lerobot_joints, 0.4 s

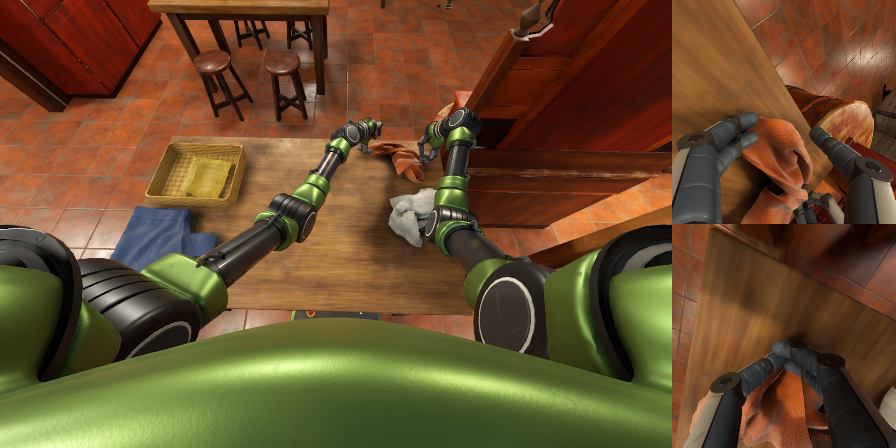R joints 17 35 67 29 -72 134, 711 -355 818, 1 1 -100, -89 -46 -2, 0, tips 0 -5 144, 12 -3 143, -12 6 146. L joints -24 41 47 49 -23 127, 777 -153 837, 40 -37 -84, 62 -56 54, 56, tips 0 37 145, 12 -36 147, -12 -36 147. Torso joints 555. Base. Head 0 66. Camera 94 -1 1537, 41 0 -91, 0 -100 0
{"right_j1.pos": 16.7, "right_j2.pos": 34.7, "right_j3.pos": 66.9, "right_j4.pos": 28.9, "right_j5.pos": -72.0, "right_j6.pos": 134.1, "right_grip.pos": 0, "right_thumb_x.pos": 0.0, "right_thumb_y.pos": -5.2, "right_thumb_z.pos": 143.8, "right_index_x.pos": 11.5, "right_index_y.pos": -3.5, "right_index_z.pos": 143.4, "right_middle_x.pos": -11.5, "right_middle_y.pos": 6.4, "right_middle_z.pos": 146.0, "left_j1.pos": -24.2, "left_j2.pos": 40.9, "left_j3.pos": 46.9, "left_j4.pos": 49.5, "left_j5.pos": -23.1, "left_j6.pos": 127.4, "left_grip.pos": 44, "left_thumb_x.pos": 0.0, "left_thumb_y.pos": 36.9, "left_thumb_z.pos": 145.5, "left_index_x.pos": 11.5, "left_index_y.pos": -35.8, "left_index_z.pos": 147.0, "left_middle_x.pos": -11.5, "left_middle_y.pos": -36.0, "left_middle_z.pos": 146.8, "t1.pos": 554.9, "forward.pos": 0.0, "left.pos": 0.0, "turn_left.pos": 0.0, "pan.pos": 0.0, "tilt.pos": 65.8}

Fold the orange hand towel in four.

{"right_j1.pos": 14.1, "right_j2.pos": 33.6, "right_j3.pos": 68.6, "right_j4.pos": 28.2, "right_j5.pos": -71.9, "right_j6.pos": 135.5, "right_grip.pos": 0, "right_thumb_x.pos": 0.0, "right_thumb_y.pos": 24.4, "right_thumb_z.pos": 123.2, "right_index_x.pos": 11.5, "right_index_y.pos": -22.0, "right_index_z.pos": 131.6, "right_middle_x.pos": -11.5, "right_middle_y.pos": -19.3, "right_middle_z.pos": 131.8, "left_j1.pos": -22.0, "left_j2.pos": 37.1, "left_j3.pos": 53.4, "left_j4.pos": 48.4, "left_j5.pos": -26.4, "left_j6.pos": 128.6, "left_grip.pos": 46, "left_thumb_x.pos": 0.0, "left_thumb_y.pos": 37.2, "left_thumb_z.pos": 145.5, "left_index_x.pos": 11.5, "left_index_y.pos": -35.8, "left_index_z.pos": 146.0, "left_middle_x.pos": -11.5, "left_middle_y.pos": -38.5, "left_middle_z.pos": 147.1, "t1.pos": 554.7, "forward.pos": 0.0, "left.pos": 0.0, "turn_left.pos": 0.0, "pan.pos": 0.1, "tilt.pos": 65.8}
